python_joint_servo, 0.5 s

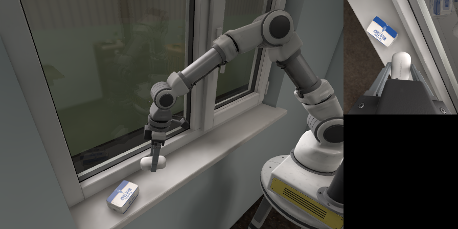R joints -34 35 26 92 -20 47 9, 360 450 85, 9 15 -99, 85 -53 0, 54. Torso joints 324. Camera -81 728 553, 68 -55 -49, -64 -77 -1
arm.servo_j([-0.597, 0.618, 0.452, 1.608, -0.342, 0.816, 0.161])
arm.gripper.move(0.054)
torso.move(0.324)

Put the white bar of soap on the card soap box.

arm.servo_j([-0.584, 0.747, 0.568, 1.427, -0.385, 0.911, -0.195])
arm.gripper.move(0.044)
